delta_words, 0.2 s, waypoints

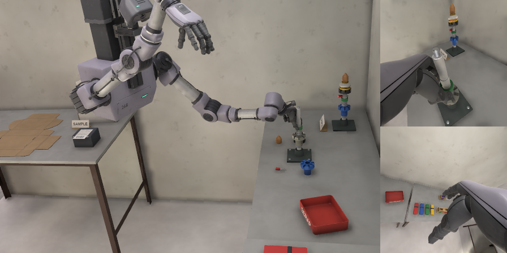R -33 370 1305, 0 100 0, 77 0 -64, 96, tips 15 -12 123, 26 105 124, 5 106 125, -16 106 122, -40 102 103. L 407 992 1892, 37 91 -16, -39 0 -92, 37, tips 15 -21 124, 23 -74 125, 5 -73 125, -11 -40 66, -27 -38 59. Base. Camera 1912, -6 44 90, 99 13 0

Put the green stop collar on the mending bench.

R right 0 L right 1 down 2 tipaway 0 close 8t500496500i500505500m500505500r500500500l500500500 B500500500
